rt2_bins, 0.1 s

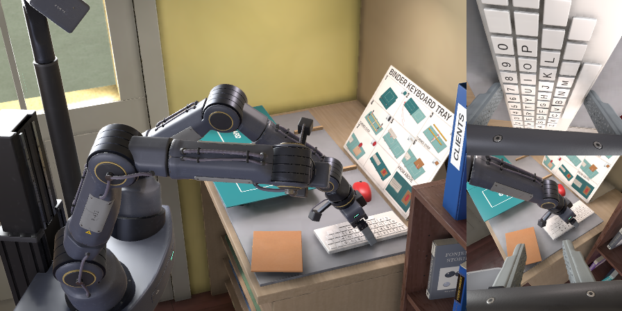R 542 -87 377, 7 79 -61, 100 -9 0, 44. L 670 212 31, 42 21 -88, -46 89 0, 100. Base. Camera 622 -1223 1111, -17 84 -51, 98 17 -6

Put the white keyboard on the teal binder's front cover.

0 128 128 128 128 128 128 153 128 128 140 128 128 128 47 128 128 128
